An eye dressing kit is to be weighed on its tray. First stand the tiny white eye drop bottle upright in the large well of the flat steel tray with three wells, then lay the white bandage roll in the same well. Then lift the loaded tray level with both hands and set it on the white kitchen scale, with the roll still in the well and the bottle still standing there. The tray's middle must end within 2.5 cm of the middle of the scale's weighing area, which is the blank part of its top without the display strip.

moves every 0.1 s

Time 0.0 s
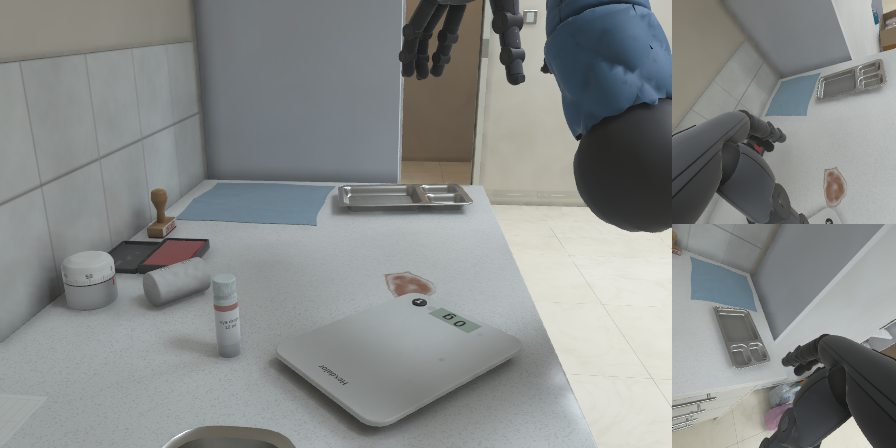C519 R597518493500600500438500578096t517487622i529606624m506607625r482607621e673480524 L536513420500600500562500422096t517513622i529394623m506393625r482393621e554524351

R502499500 L502498500r500501500
L497501498t500495502i499506501m500506500r501506500
L489506494t500489502i499511501m500512500r501512500
L479513490500500501500i499512501m500512500r501512500
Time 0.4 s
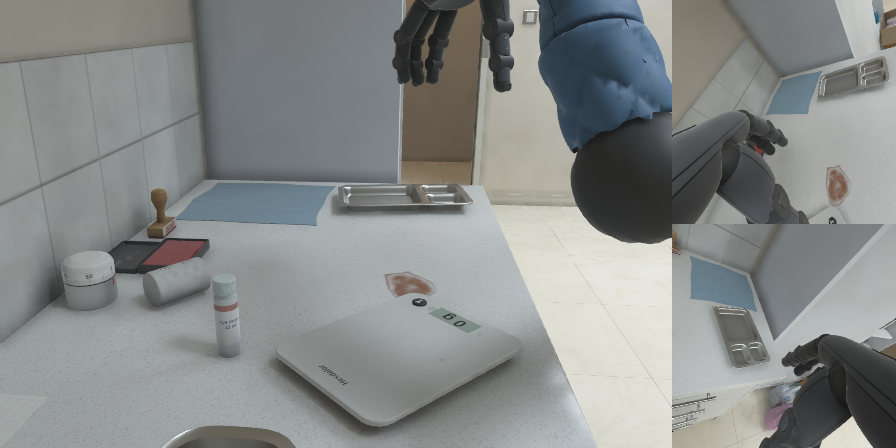C519 R597519493500600500438500578096t517487622i529606624m506607625r482607621e673480524 L532515418500600500563500422086t517505624i528403625m506402625r483402621e554526351

L470518487t500489500i499512500m500512500r501512500
L464520485501500501500t500490500i499512500m500512500r501512500
L462521484t500490500i499511500m500512500r501512500
L462522483500501502500t500489500i499511500m500512500r501511500
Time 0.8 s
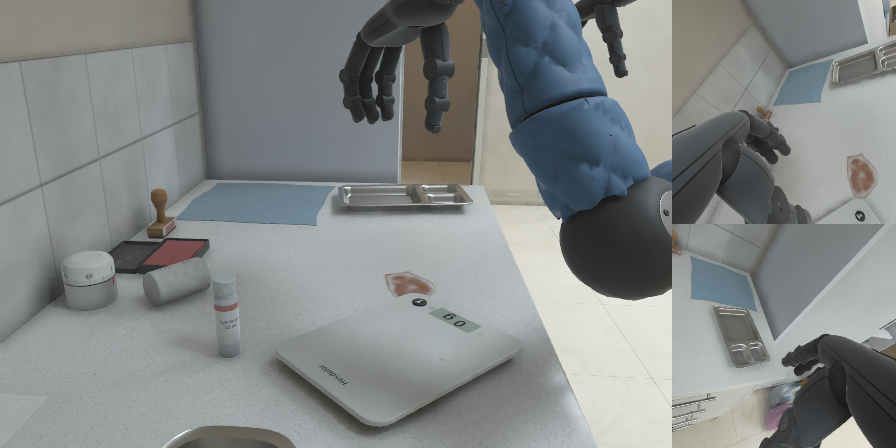C519 R597519493500600500438500578096t517487622i529606624m506607625r482607621e673480524 L515525411499600501562501422059t517493624i527418625m506417625r484417621e554537353

L462522483t500490500i500505500m500505500r500505500
L462521484t500497500i500501500r500504500
L462521483t500495499i500505499m500503499
L461521483t500499500i500502500m500503500
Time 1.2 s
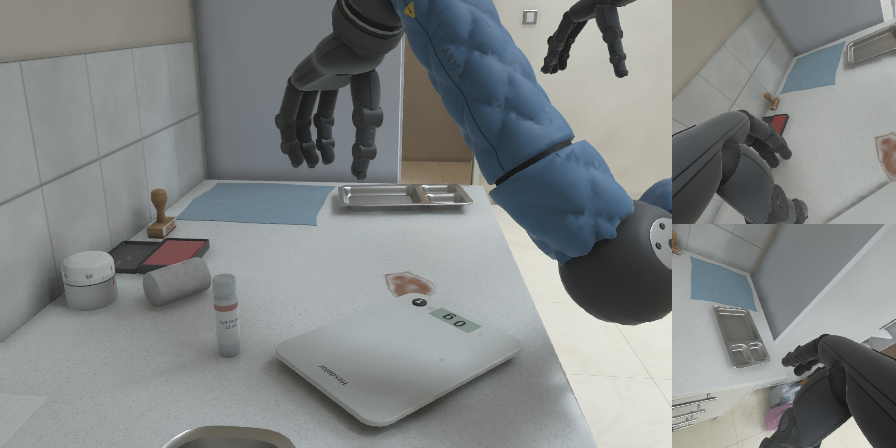C519 R597518493500600500438500578096t517487622i529606624m506607625r482607621e673480524 L500534405499600501562502421048t517486624i526422625m506421624r485422621e554543353

L461521483t500497500i500502500m500501500
L462520483499500500500t500488499i500506500m500504500
L462520483t500499500i500499500m500501500
L464522484500500500500i500498500e498478498
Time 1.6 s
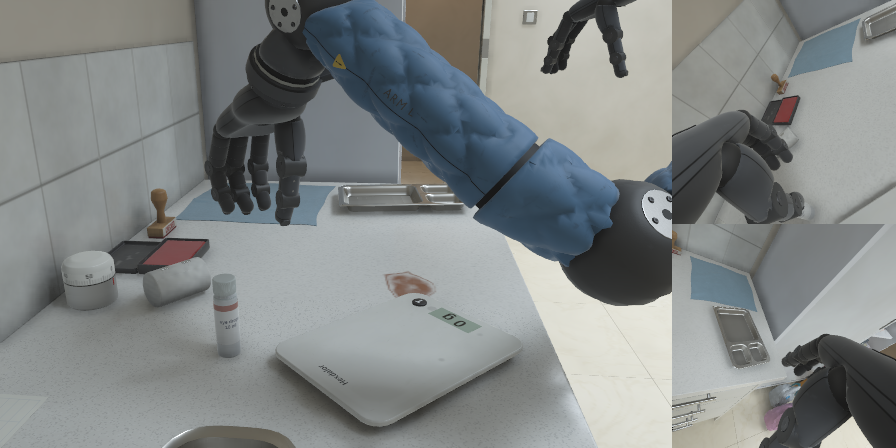C519 R597518493500600500438500578096t517487622i529606624m506607625r482607621e673480524 L480546397500600500561500421038t517480623i526425625m506424624r485423621e553539353

L469525486500501500500m500498500
L477523489
L487518493500499501500
L496511497
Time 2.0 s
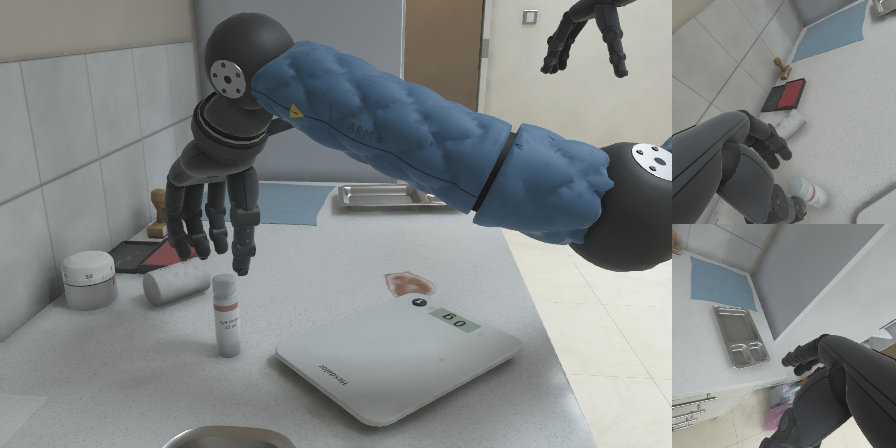C519 R597519493500600500438500578096t517487622i529606624m506607625r482607621e673480524 L470556392500600500561500421044t517483624i526423625m506423624r485423621e553532353

hold
L502498500
hold
hold
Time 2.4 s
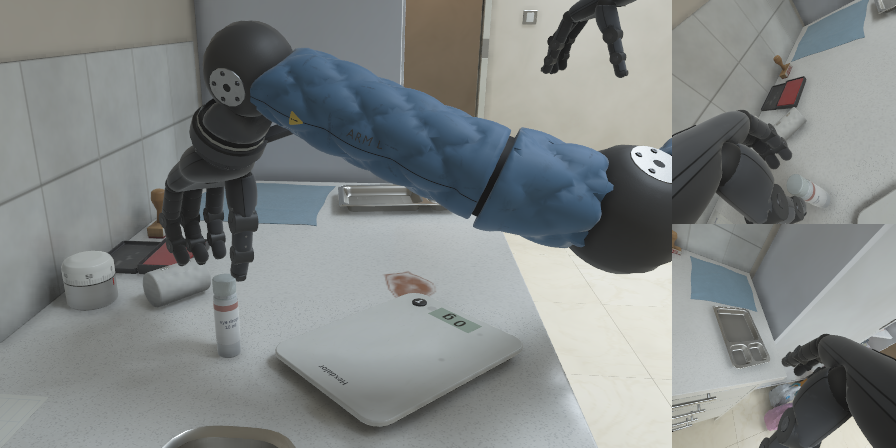C519 R597518493500600500438500578096t517487622i529606624m506607625r482607621e673480524 L470557392500600500561500421044t517483624i526423625m506423624r485423621e553532353

L502503499
L502510498
L502517498
L502521499
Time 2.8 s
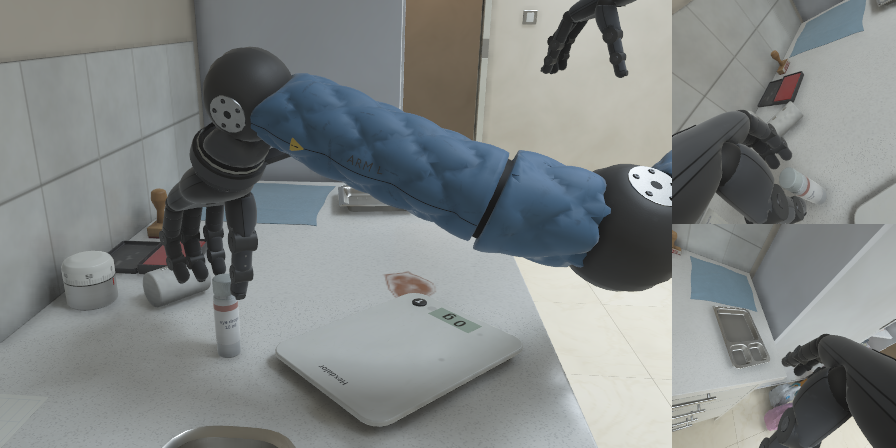C519 R597519493500600500438500578096t517487622i529606624m506607625r482607621e673480524 L470563392500600500561500421044t517483624i526423625m506423624r485423621e553536353

L503520500
L503515500
L503508500
hold
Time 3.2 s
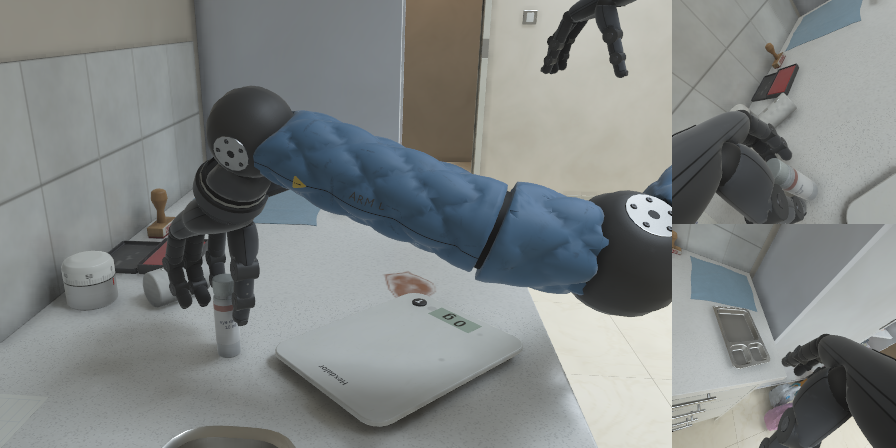C519 R597519493500600500438500578096t517487622i529606624m506607625r482607621e673480524 L470569392500600500561500421044t517483624i526423625m506423624r485423621e554541353

hold
Lt500496500i500503500m500503500r500504500
Lt500490500i499509500m500509500r501509500
Lt500487500i499512500m500512500r501512500
Lt500488500i499512500m500512500r501512500
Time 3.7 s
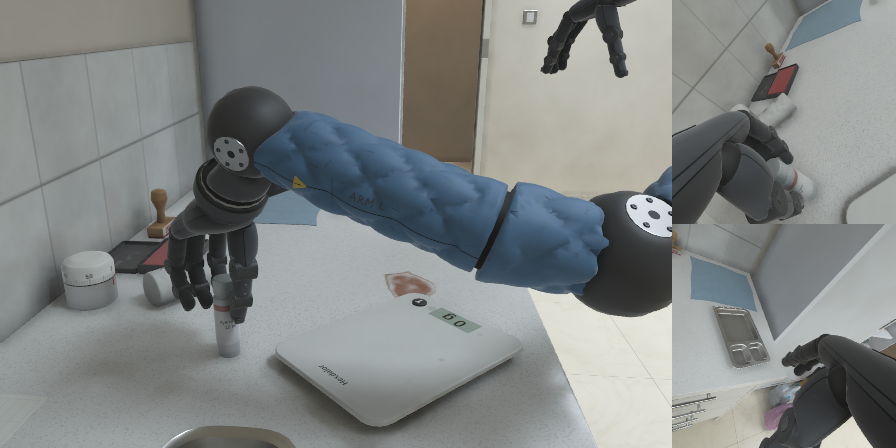C519 R597518493500600500438500578096t517487622i529606624m506607625r482607621e673480524 L470569392500600500561500421027t517475624i525431625m506431625r485431621e554541354

Lt500499500i500501500m500501500r501506500
Lt500495498i500504499m500501499r500505500
Lt501491497i500506498m500503499
Lt500492498m500504500
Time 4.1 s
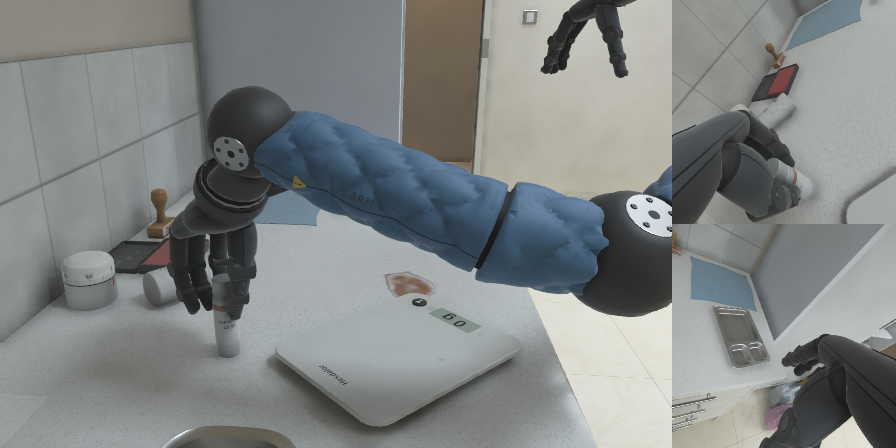C519 R597519493500600500438500578096t517487622i529606624m506607625r482607621e673480524 L470569392500600500561500421016t517469623i525436624m506435624r486439621e554541354

Lr500503500
hold
Lt501495499i500504499
Lm500501499
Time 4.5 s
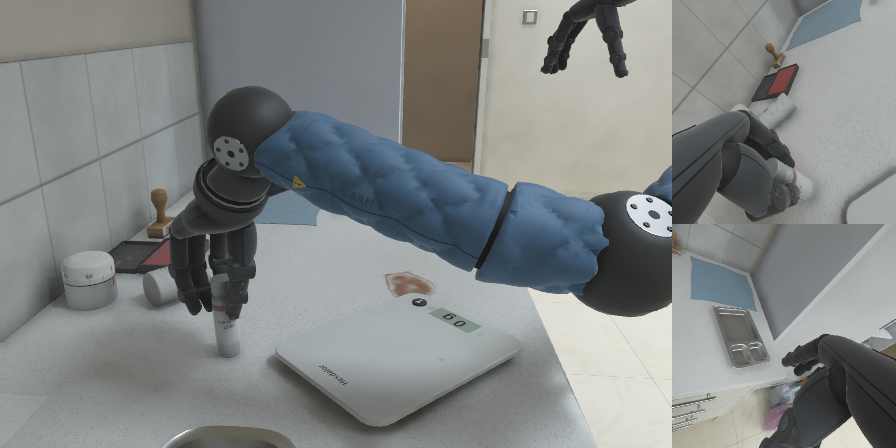C519 R597519493500600500438500578096t517487622i529606624m506607625r482607621e673480524 L470569392500600500561500421015t516468623i525437624m506437625r486442621e554541354

hold
hold
hold
L504498500
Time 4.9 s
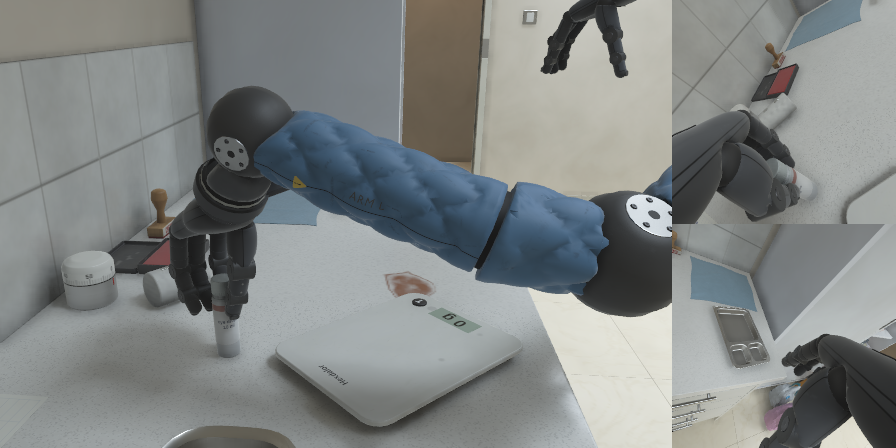C519 R597519493500600500438500578096t517487622i529606624m506607625r482607621e673480524 L470569392500600500561500421015t516468623i525437624m506437624r486442621e554541354

L505497499
hold
hold
hold
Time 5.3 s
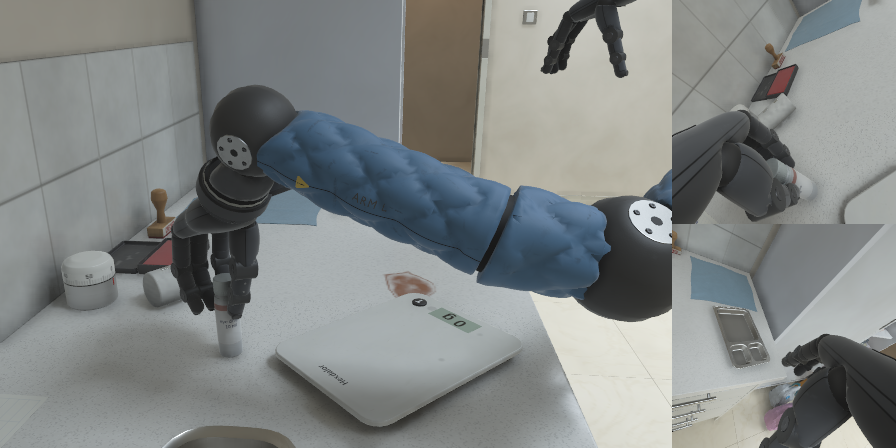C519 R597518493500600500438500578096t517487622i529606624m506607625r482607621e673480524 L470569392500600500561500421015t516468623i525437624m506437624r486442621e554542353

hold
Le498504504
Le496509508
L502498500e496511510
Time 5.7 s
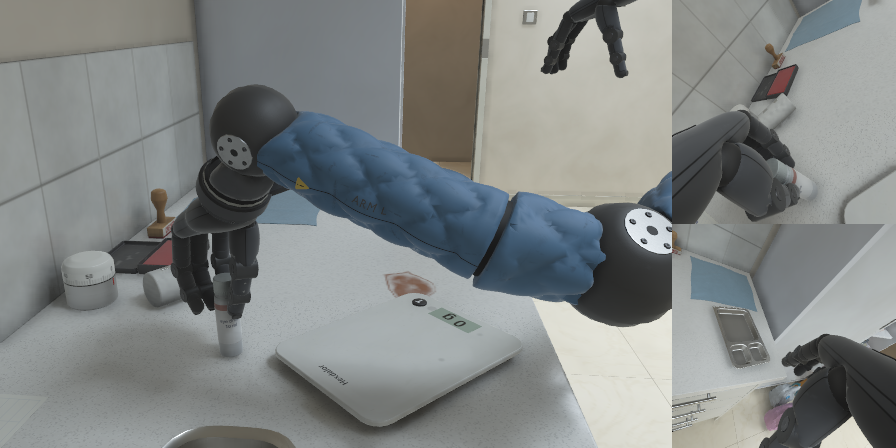C519 R597519493500600500438500578096t517487622i529606624m506607625r482607621e673480524 L470569392500600500561500421015t516468623i525437624m506437624r486442621e553544355

Le496511511
Le495511512
Le495511513
Lt502495499m500502499e495511514
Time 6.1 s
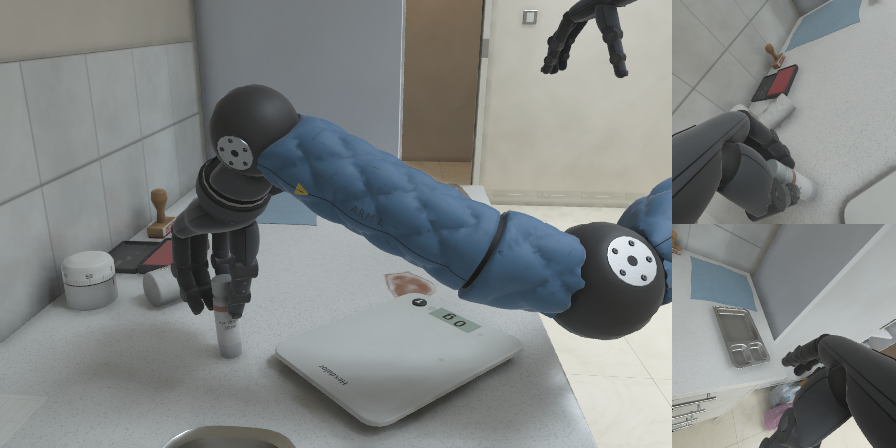C519 R597519493500600500438500578096t517487622i529606624m506607625r482607621e673480524 L470569392500600500561500421015t517468623i525438624m506436624r486442621e552549360

Le495510515
L502496500e495507514
L502487500e495497508
L503476501e494487503
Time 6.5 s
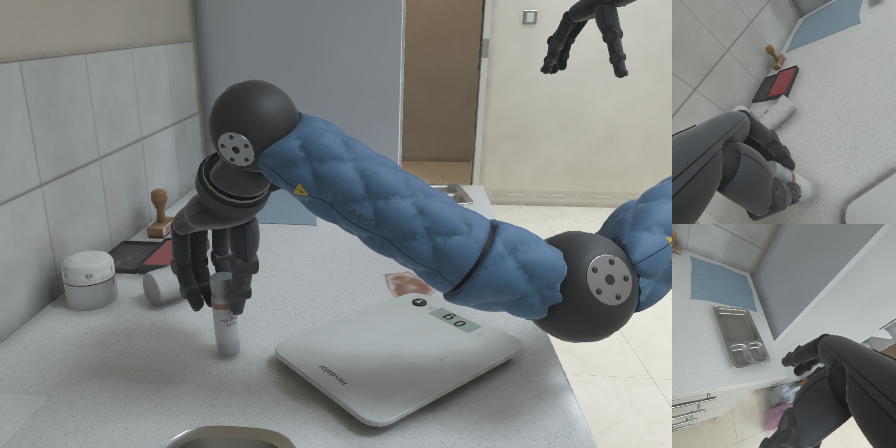C519 R597519493500600500438500578096t517487622i529606624m506607625r482607621e673480524 L470567392500600500561500421014t518468623i525439624m506436624r486442621e550552365

L506463504
L510456511500499500500
L518463523500497500500
L527476535500495500500
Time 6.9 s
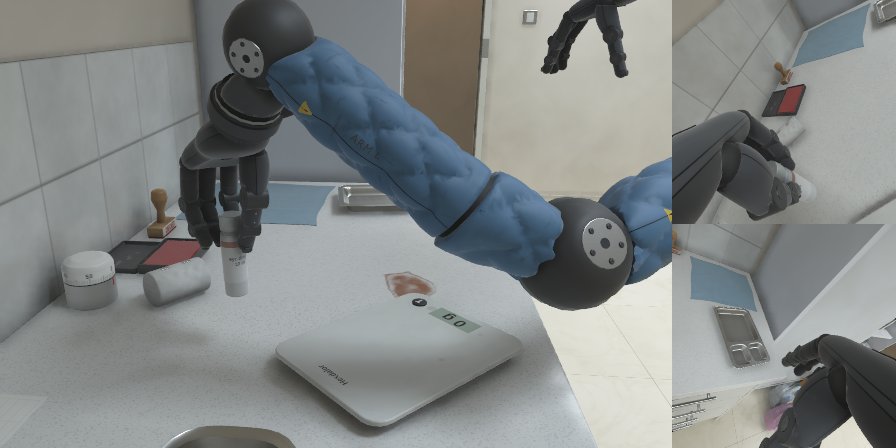C519 R597518493500600500438500578096t517487622i529606624m506607625r482607621e673479524 L474551398500600500563500422014t518468623i525439624m506436624r486442621e548546365

L530487542500495500500t499495499i500501500m500504499
L530491544501495500500t499494499e501510504
L529494544501494500500t499493498i500502500e500503501
L528495545501495500500t500492498m500505498
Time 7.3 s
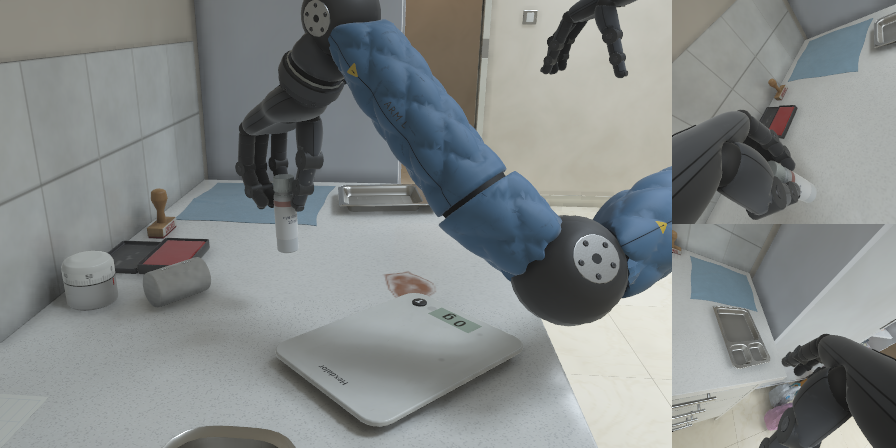C519 R597519493500600500438500578096t517487622i529606624m506607625r482607621e673480524 L487547417499600499570500428013t517467623i525439624m506435624r486442621e549550366

L527495546501495499500i500503499m500506498r500501500
L526495548500495499500i500504499e493494513
L524496548500495500500t500492498e492491515
L523496547501495500500
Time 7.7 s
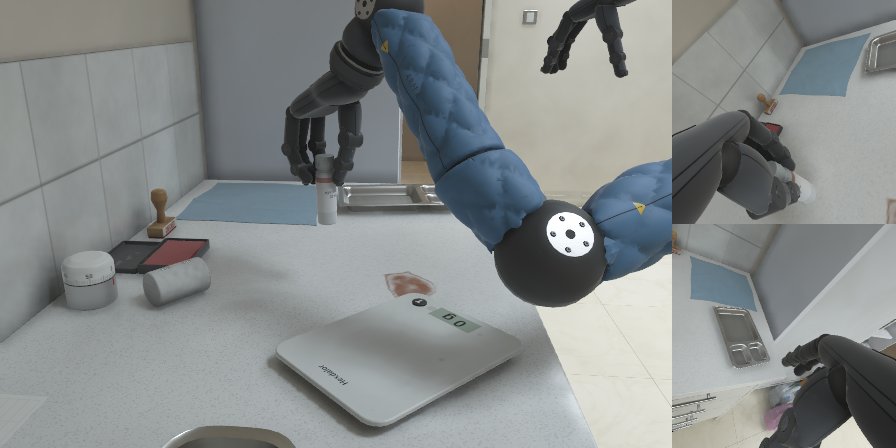C519 R597518493500600500438500578096t517487622i529606624m506607625r482607621e673479524 L498546438500600499575499434013t517467623i525440624m506436624r487443621e546547372

L522497548501495500500
L521498550501495500500e491502538
L520498550501495500500e492497539
L519499549501495500500e494497542
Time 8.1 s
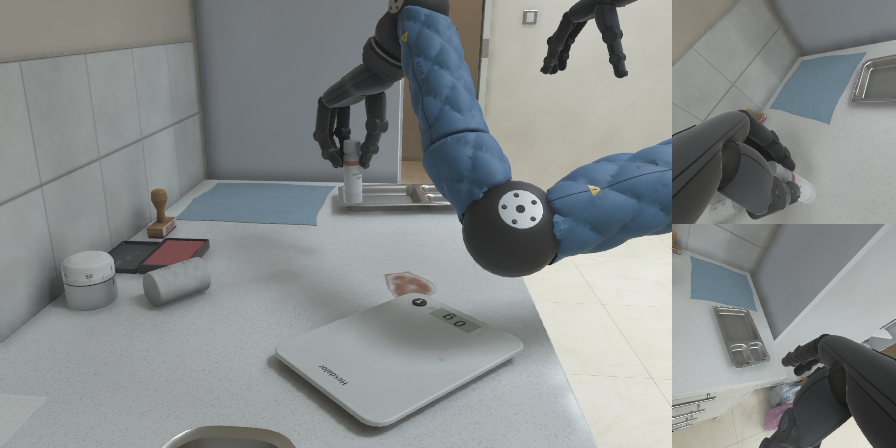C519 R597519493500600500438500578096t517487622i529606624m506607625r482607621e673480524 L507545460500600500580500440013t517467623i525440624m506436624r487443621e542547388

L518499550501495500500e496494541
L517500550500496500500e498494543
L516500550500496501500e502496547
L515501551500495501500t500493498i500501500
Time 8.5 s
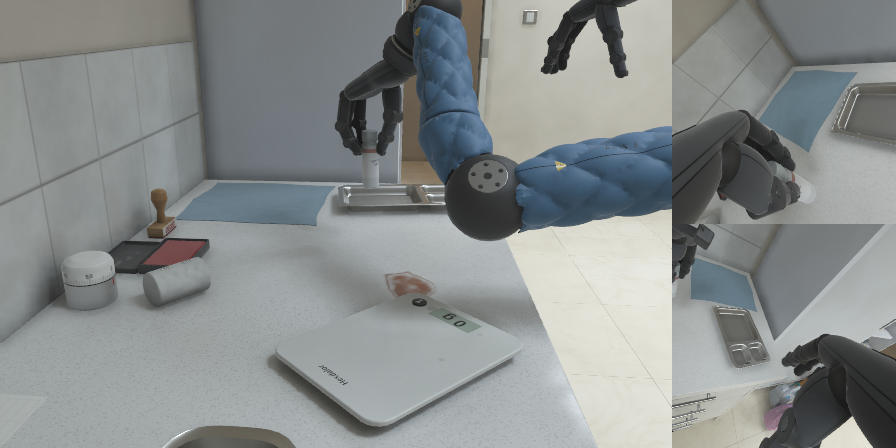C519 R597519493500600500438500578096t517487622i529606624m506607625r482607621e673480524 L513546480500600500583499445013t517467623i525440624m506436624r487443621e541545408

L514501551501495500500t500495499i501500500
L514502551501496500500i500501500
L513502551500496501500t500493498
L512502551500496501500t500491497i500502499
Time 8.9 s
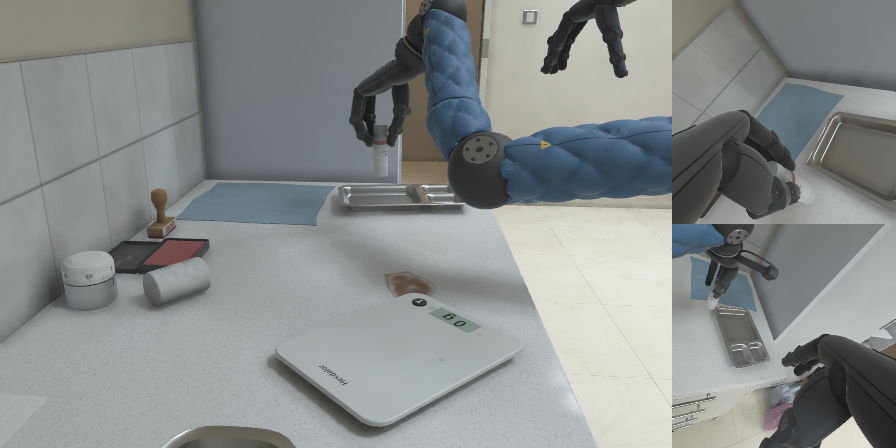C519 R597519493500600500438500578096t517487622i529606624m506607625r482607621e673479524 L519548506500600499588499452013t517468623i525440624m506436624r487443621e546542429

L511503551501496500500m500506498
L510506550501496500500i500502499
L509515544501496501500
L507524535501497501500
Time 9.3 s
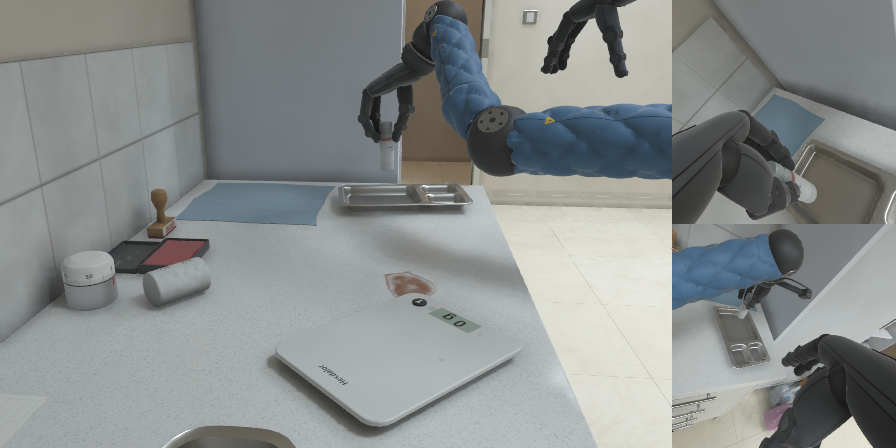C519 R597518493500600500438500578096t517487622i529606624m506607625r482607621e673479524 L523552528500600500591500458013t517467623i525440624m506436625r487443621e556538447

L504525520
L502521508
L501512501t499494498i500501500
Lt499496499m500505498
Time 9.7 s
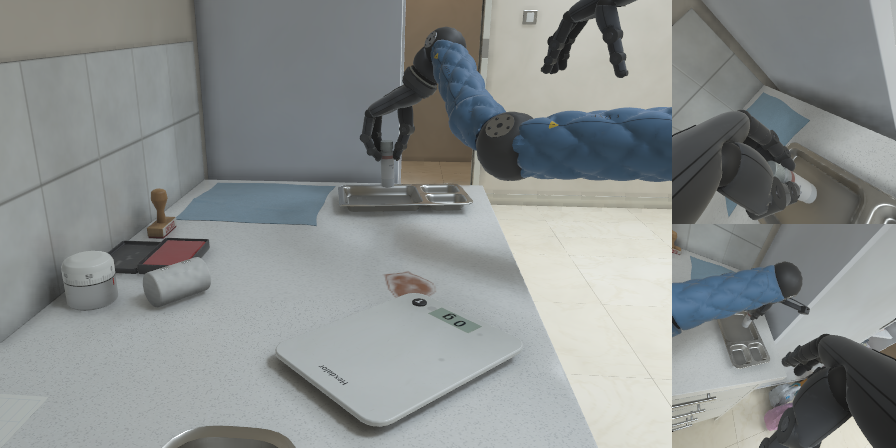C519 R597519493500600500438500578096t517487622i529606624m506607625r482607621e673479524 L524561534500600500591500459013t517467623i525440624m506436625r487443621e559541450

hold
Lt500495499
hold
hold
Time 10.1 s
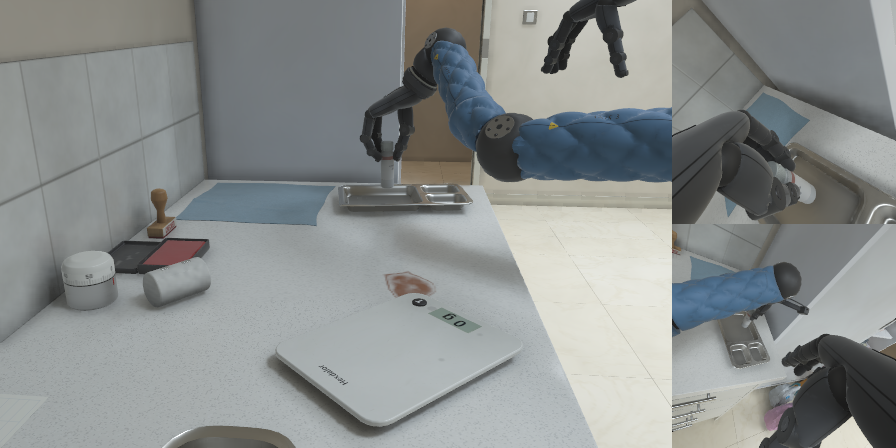C519 R597518493500600500438500578096t517487622i529606624m506607625r482607621e673479524 L524561534500600500591500459014t517468623i525440624m506436624r487443621e559541450

L501499498
L500499498
hold
hold
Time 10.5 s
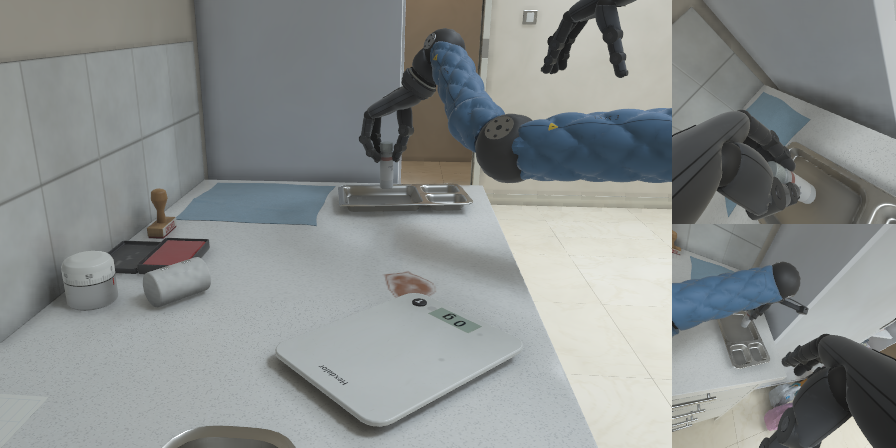C519 R597518493500600500438500578096t517487622i529606624m506607625r482607621e673479524 L523561533500600500591500459014t517468623i525440624m506436624r487443621e559541450

hold
L502502503
L503506506
L503509505
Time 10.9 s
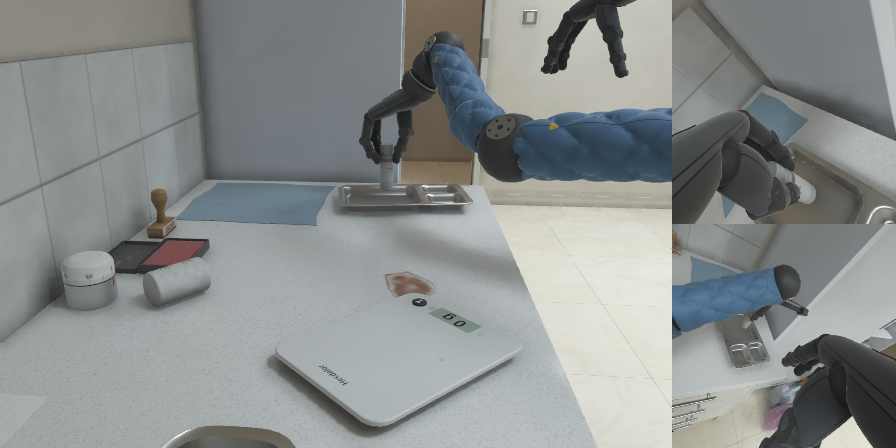C519 R597518493500600500438500578096t517487622i529606624m506607625r482607621e673479524 L524562534500600500591500459014t517468623i525440624m506436624r487443621e560541451

L502511502500499500500
L501509500
L501505499
L501501499
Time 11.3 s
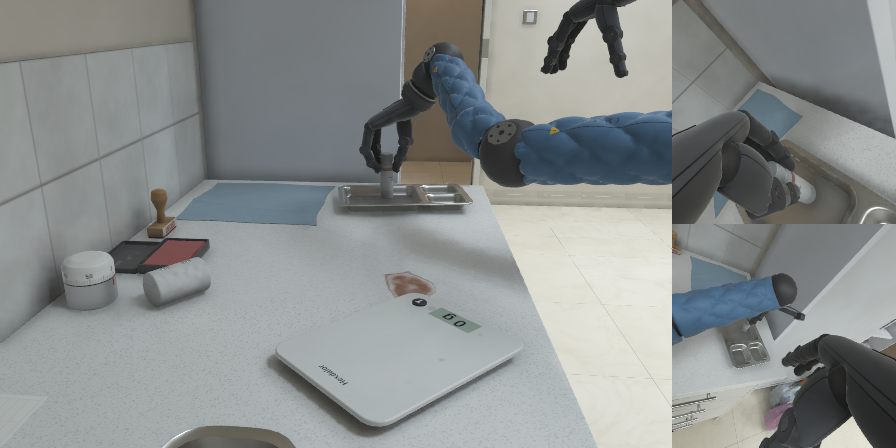C519 R597519493500600500438500578096t517487622i529606624m506607625r482607621e673479524 L524567535500600500591500459014t517468623i525440624m506436624r487443621e561544451

Lt500496499i501500500m500504499
Lt500499500m500501500
Lt500501500m500499500r500499500
Lt500501500i500499500m500499500r500498500
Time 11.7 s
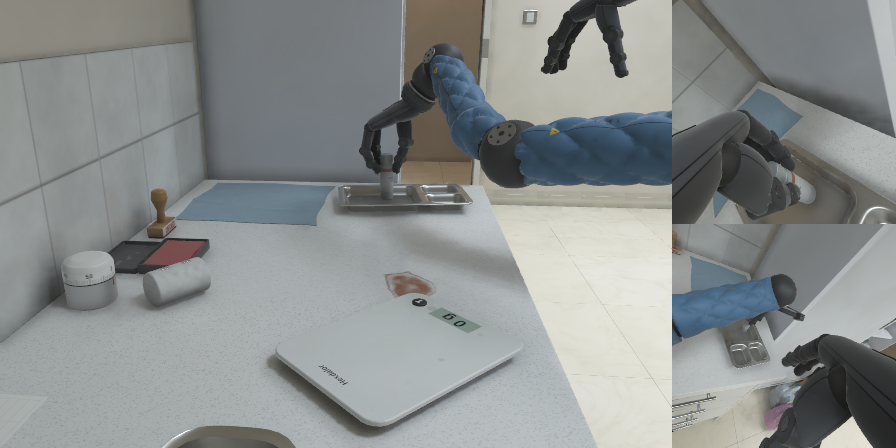C519 R597518493500600500438500578096t517487622i529606624m506607625r482607621e673479524 L524567535500600500591500459015t517469624i525439624m506435625r486443621e561544451

Lt500502500i500498500m500498500r500497500
Lt500502500i500497500m500497500r500497500
Lt500506500i501493500m500494500r499493500
Lt500511500i501488500m500490500r499489500
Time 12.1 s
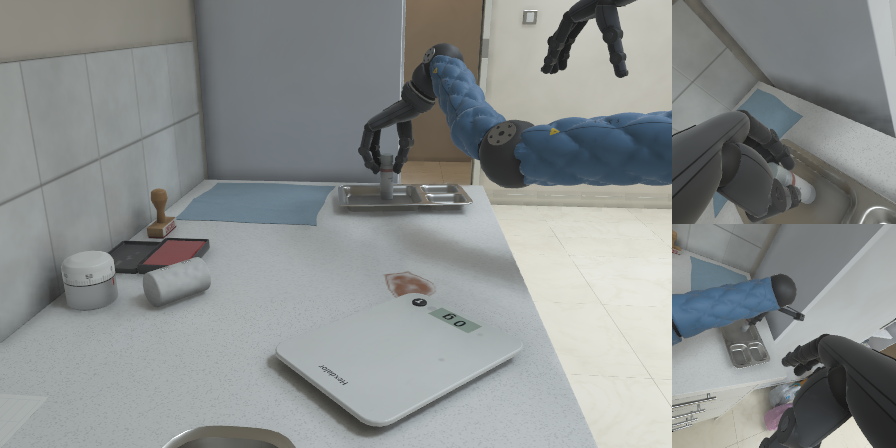C519 R597519493500600500438500578096t517487622i529606624m506607625r482607621e673479524 L524567535500600500591500459022t517472624i525436624m506431625r486438621e561544451

Lt500510500i501489501
Lt500507500m500496500r499490500
Li500497500r499493500
hold
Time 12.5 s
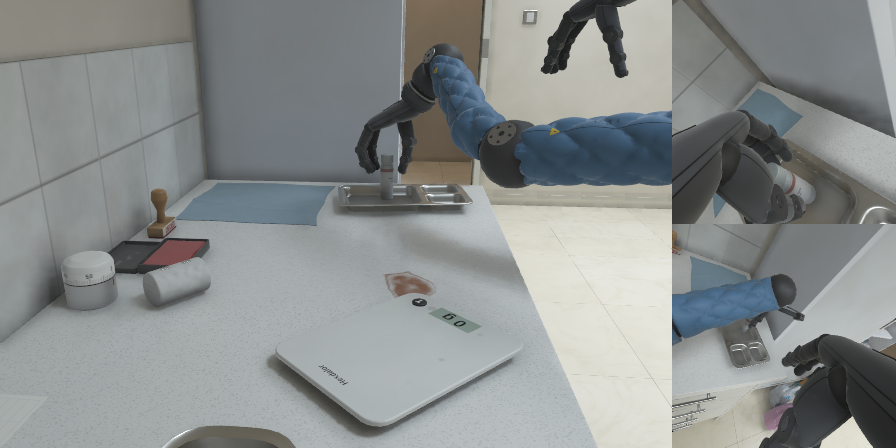C519 R597519493500600500438500578096t517487622i529606624m506607625r482607621e673479524 L524567535500600500591500459041t516482624i526425625m506424625r485425621e561544451

hold
hold
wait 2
L502488499
L501476499e499483504
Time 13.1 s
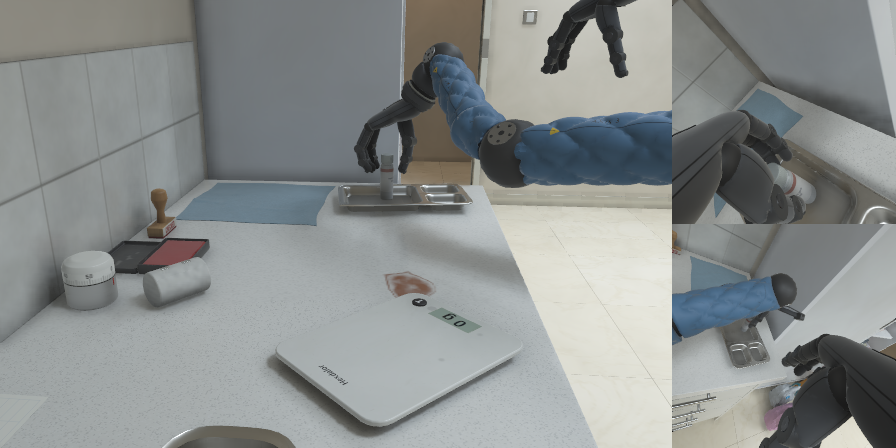C519 R597519493500600500438500578096t517487622i529606624m506607625r482607621e673479524 L524566535500600500591500459041t516482624i526425625m506424625r485424621e561543451

L498464495500499500500
L493460487499496500500t500502500i500498500m500498500r500498500
L484469475499492499500t500508500i501492500m500492500r499493500
L475483464498489499500t500513500i501487500m500487500r499488500
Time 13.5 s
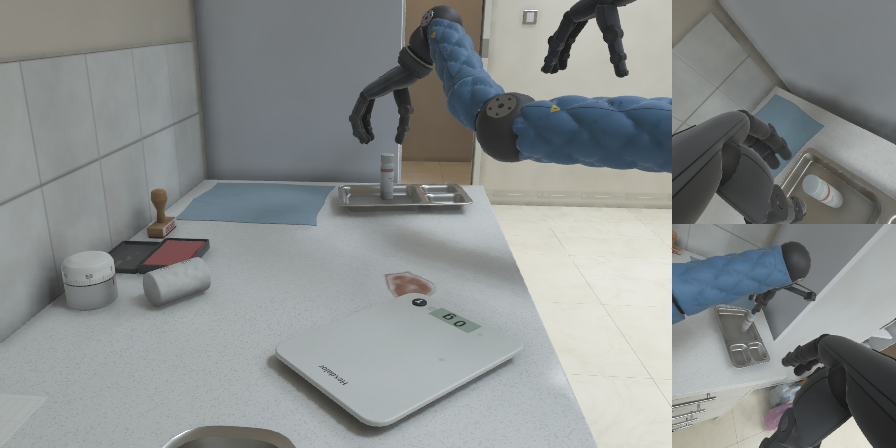C519 R597518493500600500438500578096t517487622i529606624m506607625r482607621e673479524 L520551530501600499594499465047t516485624i526422625m506421625r485421621e558534450

L471493458498487499500t500516500i502484500m500484500r499485500
L471496457499486499500t500518500i501486501m500483500r498483500
L471498457499486499500t501513500i501488501m500486500r499485500
L471498457500486499500t501509499m500491499
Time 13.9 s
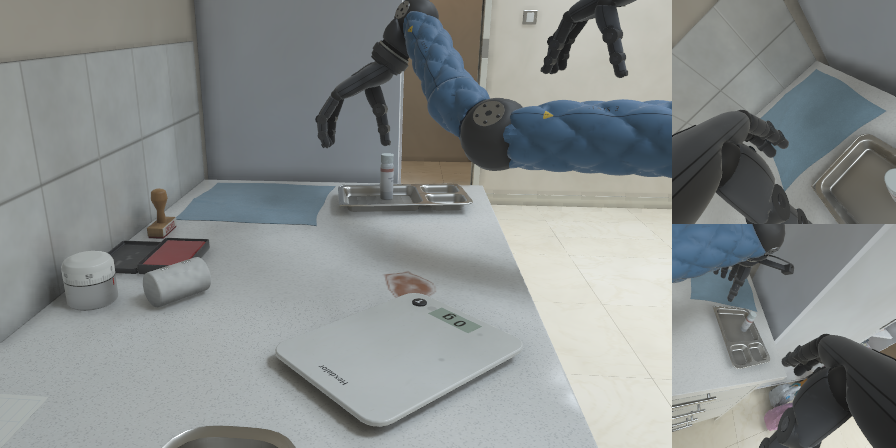C519 R597519493500600500438500578096t517487622i529606624m506607625r482607621e673479524 L506550511503600498599497486088t516506624i528402625m506401625r483401622e551535441

L472498458501487499500i500495499
L472498457501487499500e488498477
L472498457501486500500e489498477
L472498457501486500500e491499478
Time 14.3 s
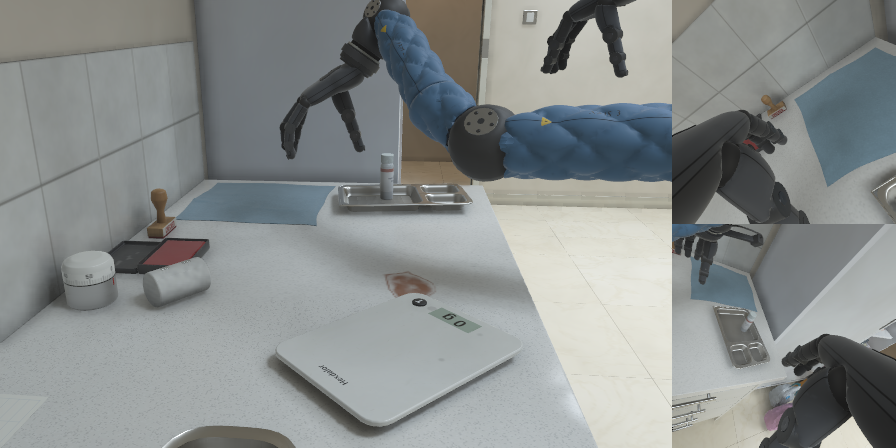C519 R597518493500600500438500578096t517487622i529606624m506607625r482607621e673479524 L493549492504600501600496507096t517509623i529398625m506397624r482397622e546536429

L472499457502487500500
L472498457503486501500
L473498456503486502500
L474498456503487502500
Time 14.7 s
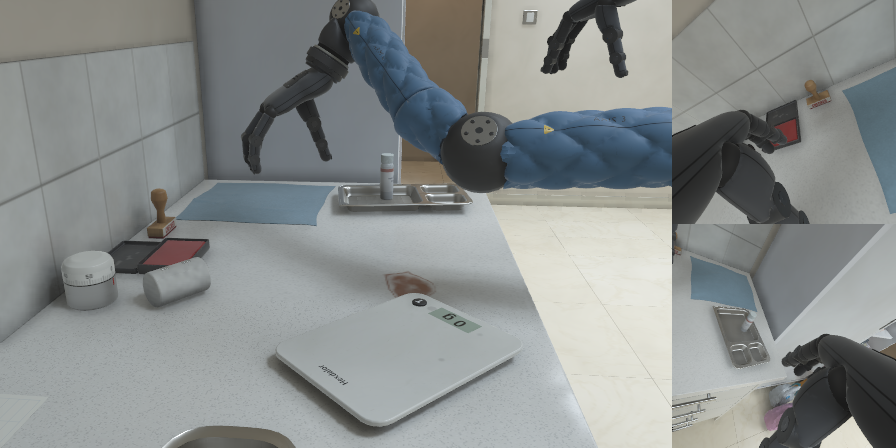C519 R597518493500600500438500578096t517487622i529606624m506607625r482607621e673480524 L479550473503600506596496527096t517509623i529397625m506397624r482397622e542536419

L473499456503486503500
L473499457503486503500
L474499457504487504500
L475499456504487505500
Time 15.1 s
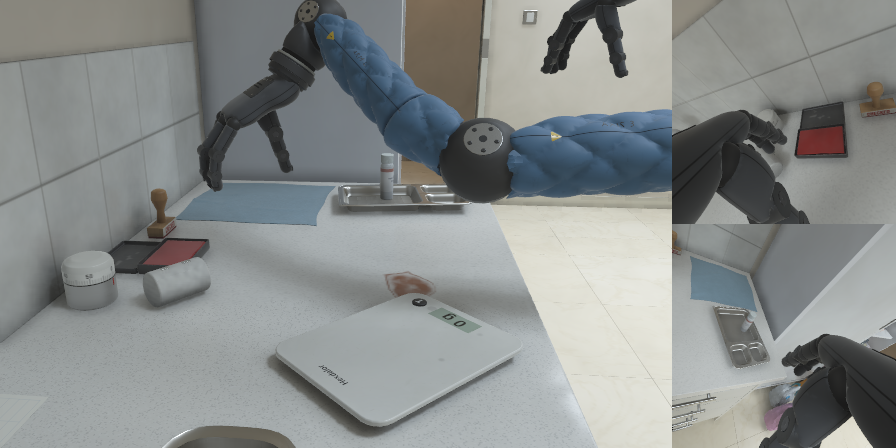C519 R597518493500600500438500578096t517487622i529606624m506607625r482607621e673480524 L466550454497599511589498546096t517509623i529397625m506397624r482397622e540536409

L475499456504486505500e498497482
L474499456504486505500e499495484
L475502457504487506500e499498485
L477509460503488507500
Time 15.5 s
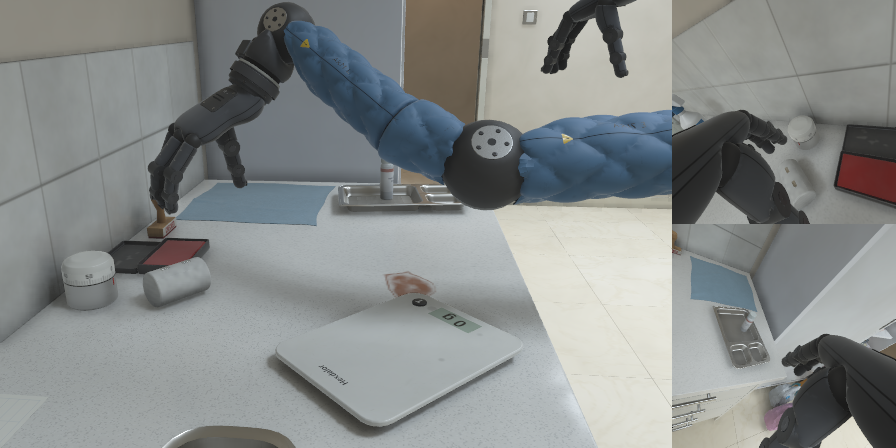C519 R597518493500600500438500578096t517487622i529606624m506607625r482607621e673479524 L454551435486598516577500564096t517509623i529397625m506397624r482397622e539535401

L484523471502491505500
L492534484501495503500
L498532494
L502522498
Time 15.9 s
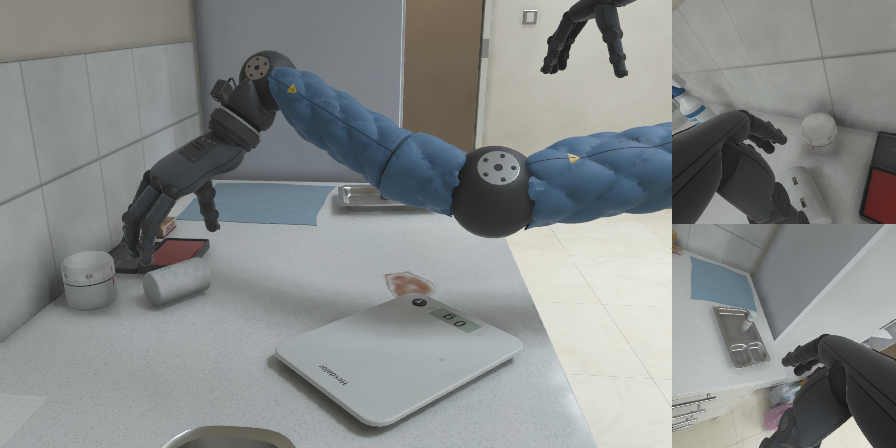C519 R597519493500600500438500578096t517487622i529606624m506607625r482607621e673480524 L448564426480597516571503570096t517509623i529397625m506397624r482397622e540542395

L503510499
hold
hold
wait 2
L502498501
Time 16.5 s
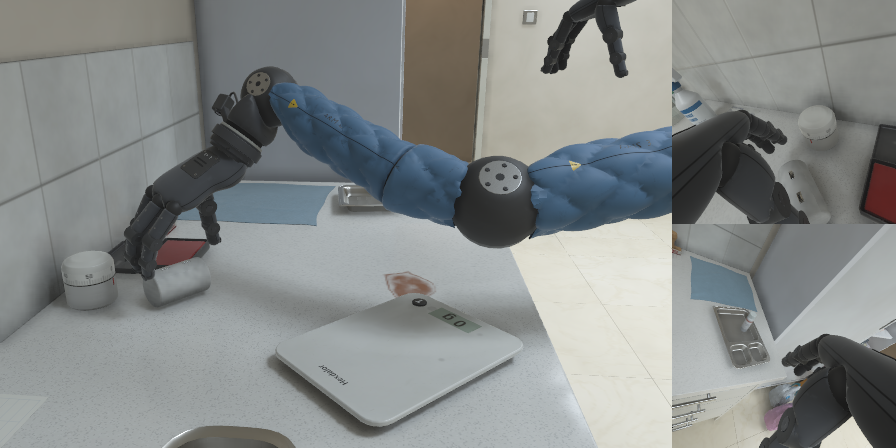C519 R597518493500600500438500578096t517487622i529606624m506607625r482607621e673480524 L448567426480597516571503570096t517509623i529397625m506397624r482397622e540543395

L503498502
hold
hold
hold
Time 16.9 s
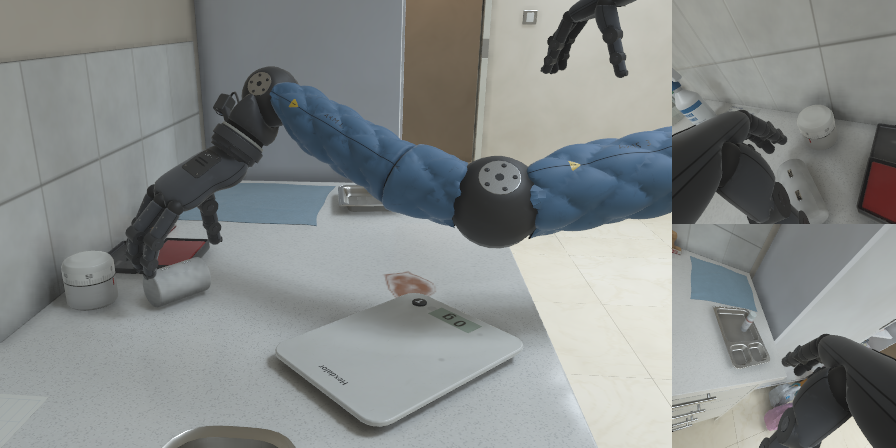C519 R597519493500600500438500578096t517487622i529606624m506607625r482607621e673480524 L448567427480597516571503570096t517509623i529397625m506397624r482397622e540543395

L501504499
L500510498
L501515498
L502517499
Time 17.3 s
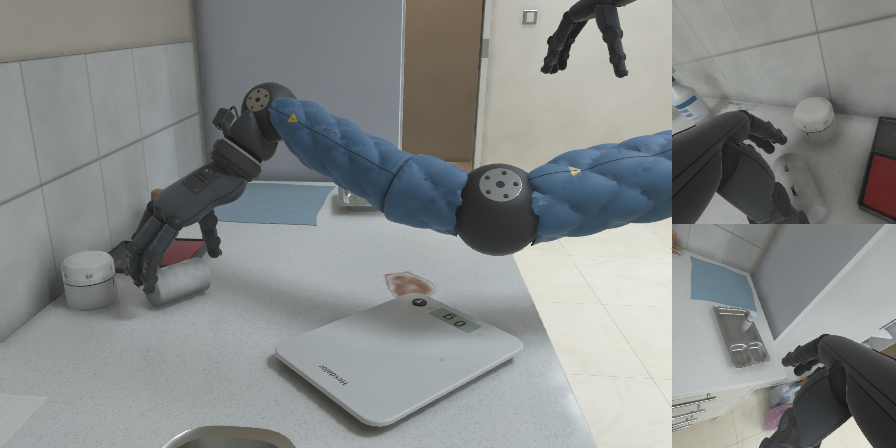C519 R597519493500600500438500578096t517487622i529606624m506607625r482607621e673480524 L448573426480597516571503570096t517509623i529397625m506397624r482397622e541545394

L502514499
L502509500
L502503500
hold
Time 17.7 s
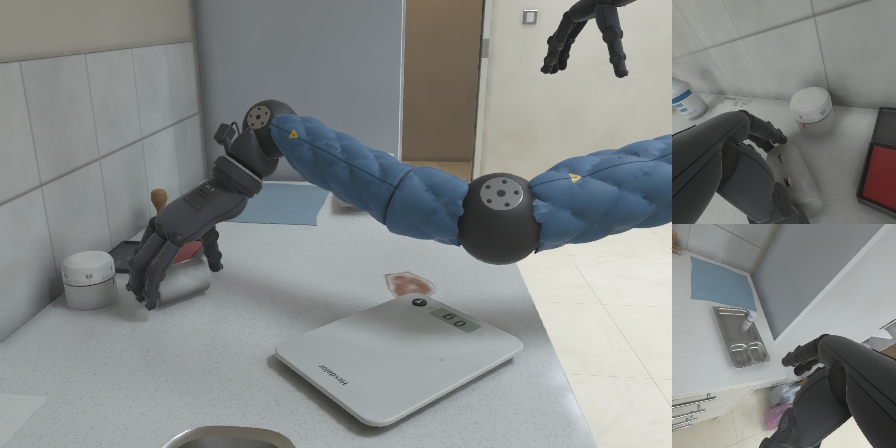C519 R597519493500600500438500578096t517487622i529606624m506607625r482607621e673480524 L448577426480597516571503570096t517509623i529397625m506397624r482397622e541547394

hold
Lt500493500i499506500m500506500r500504499
Lt500488500i499512500m500512500r501510499
Lt500487500i499512500m500513500r501511500
Lt499489500i499511500m500512500r501512500
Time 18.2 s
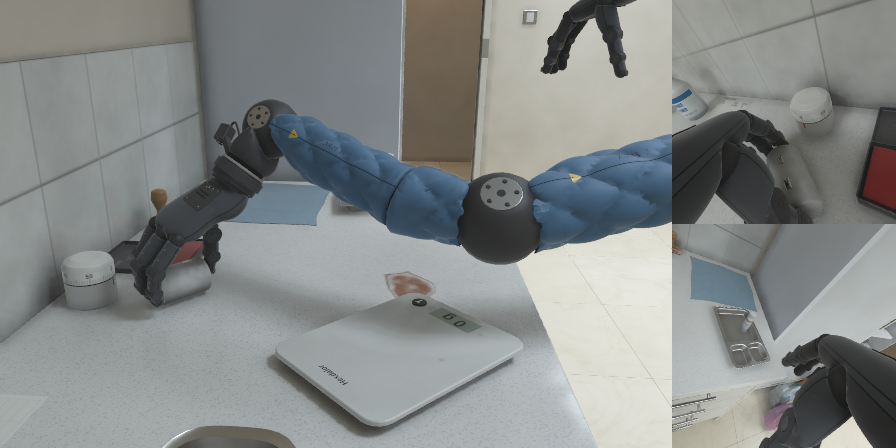C519 R597519493500600500438500578096t517487622i529606624m506607625r482607621e673480524 L448577426480597516571503570072t517498623i528409625m506409624r483407621e541547394

Lt500496500i500502500m500501500
Lt500492501i500503500m500500501
Lt501488501i500504501m500501500
hold
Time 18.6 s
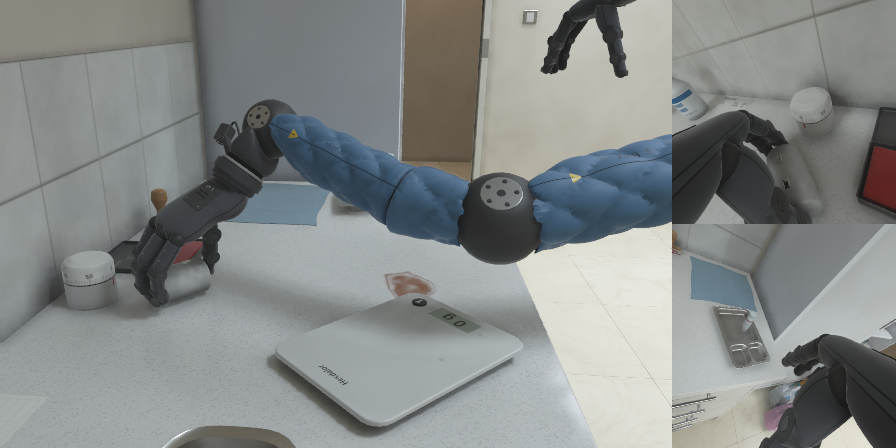C519 R597518493500600500438500578096t517487622i529606624m506607625r482607621e673480524 L448576426480597516571503570071t517496624i528409625m506408625r484414621e541547394

Lt501489500i499507500m500505499r500501500
Lt501490500i499508500
Lm500505500
hold
